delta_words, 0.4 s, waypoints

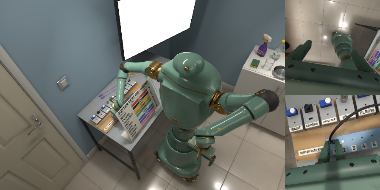R -380 1399 999, -40 87 29, 58 -1 81, 15. L 187 988 405, 0 100 0, -76 0 64, 110. Base. Camera 1487, -7 77 64, 100 10 0

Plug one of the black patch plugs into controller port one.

R right 1 down 7 near 1 tipaway 0 close 14 L right 0 B500500500
